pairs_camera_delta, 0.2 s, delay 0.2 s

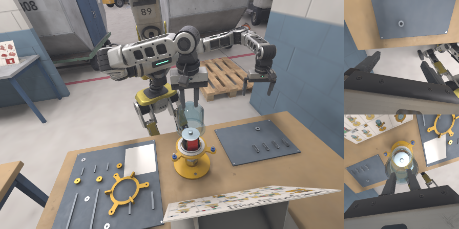R 60 -37 577, 10 77 63, -99 9 4, 31. L 435 -112 866, 9 77 63, -98 -2 17, 110. Base. Camera 676, -10 -77 -63

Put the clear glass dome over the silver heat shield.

R: position x=+3 y=+33 z=+26 grip=-31 | L: position x=+0 y=+0 z=+0 | base forward=+0 left=+0 turn_left=+0.0
